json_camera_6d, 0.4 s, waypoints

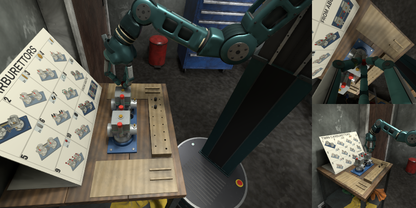R -117 -80 598, -8 69 72, 98 -9 19, 12, tips 0 -15 152, 13 7 152, -12 7 153. Base. Camera 520, 8 -69 -72
{"arm": {"position": [-0.117, -0.080, 0.598], "rotation": [-0.194, -0.720, 0.667, 0.978, -0.087, 0.191], "gripper": 0.012, "thumb": [0.000, -0.015, 0.152], "index": [0.013, 0.007, 0.152], "middle": [-0.012, 0.007, 0.153]}, "base": [0.000, 0.000, 0.000]}

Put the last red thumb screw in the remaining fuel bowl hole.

{"arm": {"position": [-0.116, -0.088, 0.591], "rotation": [-0.894, -0.368, 0.258, 0.442, -0.620, 0.649], "gripper": 0.017, "thumb": [0.000, -0.016, 0.152], "index": [0.014, 0.008, 0.152], "middle": [-0.014, 0.008, 0.153]}, "base": [0.000, 0.000, 0.000]}
